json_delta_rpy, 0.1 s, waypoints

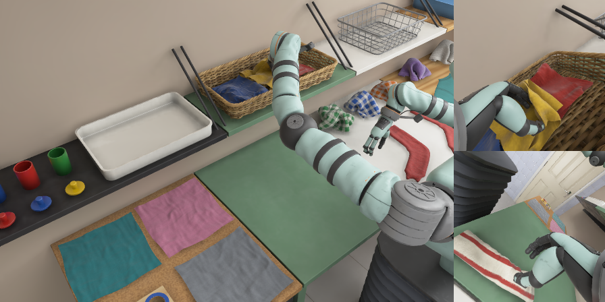R 426 -195 134, 0 0 -100, 1 100 0, 40, tips 12 13 104, 18 66 105, 3 66 105. L 704 2 379, 3 -34 -94, -99 11 -7, 36, tips 12 -15 104, 18 -64 106, 4 -64 106. Base. Camera -146 796 1028, 64 -42 -65, -58 -81 -4

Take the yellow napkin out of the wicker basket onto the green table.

{"right": {"position": {"x": 0.0, "y": -0.2, "z": 0.5}, "rotation": {"roll": 0.2, "pitch": -0.1, "yaw": -0.3}, "grip": 0.50, "thumb": {"thumb_x": 0.1, "thumb_y": 0.3, "thumb_z": 0.0}, "index": {"index_x": 0.0, "index_y": -0.4, "index_z": 0.0}, "middle": {"middle_x": 0.0, "middle_y": -0.4, "middle_z": 0.0}}, "left": {"position": {"x": 8.2, "y": 16.0, "z": 24.1}, "rotation": {"roll": 5.5, "pitch": -4.4, "yaw": 1.9}, "grip": 0.49, "thumb": {"thumb_x": 0.1, "thumb_y": 2.4, "thumb_z": 0.0}, "index": {"index_x": 0.0, "index_y": -1.6, "index_z": 0.0}, "middle": {"middle_x": 0.0, "middle_y": -1.6, "middle_z": 0.0}}, "base": {"forward": 0.5, "left": 0.0, "turn_left": 0.0}}
